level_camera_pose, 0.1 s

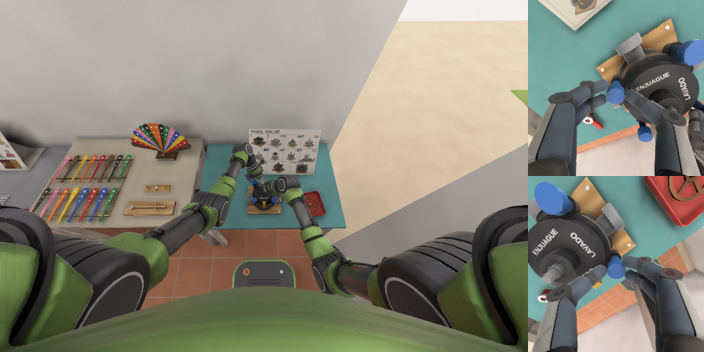R 53 893 373, 5 100 -3, 84 -6 -54, 23, tips 0 -22 145, 12 18 146, -12 20 146. L -51 895 476, -4 100 3, 80 5 -60, 23, tips 0 21 144, 12 -19 146, -12 -19 146. Base. Head 0 60. Camera 1819, 0 87 50, 100 0 0
R513723343505600497584494446023t500500500i500500500m500500500 L487724369496600503580505440023t500500500i500500500m500500500 B500500500 E500500

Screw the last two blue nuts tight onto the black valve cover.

R512723343505600499600495494024t500501499i500502500m500501500 L487724369496600500600504493024i500499500m500499500 E499500
